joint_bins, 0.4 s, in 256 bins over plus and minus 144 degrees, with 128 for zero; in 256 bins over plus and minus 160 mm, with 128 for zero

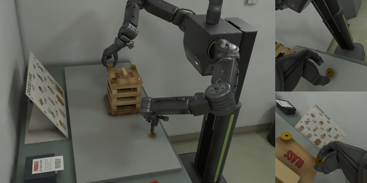R joints 114 36 -116 116 63 -65 88, 526 -100 1070, 0 0 -100, 100 -1 0, 20, tips 14 22 105, 20 54 105, 5 55 106, -9 36 47, -18 35 43. L joints 83 64 -109 105 121 -64 -95, 382 234 910, -1 0 -100, 50 87 -1, 43, tips 13 -12 105, 20 -67 105, 5 -67 105, -8 -34 55, -18 -33 50. Torso joints 778. Base. Camera 770 1274 1788, -24 -82 -53, -97 25 5

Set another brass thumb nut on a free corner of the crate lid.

128 128 128 128 128 128 128 15 128 128 128 128 128 128 128 128 128 128 128 128 128 128 128 128 128 128 128 128 128 128 134 128 128 128 128 128 128 128 128 128 128 128 128 128 128 128 128 128 128 128
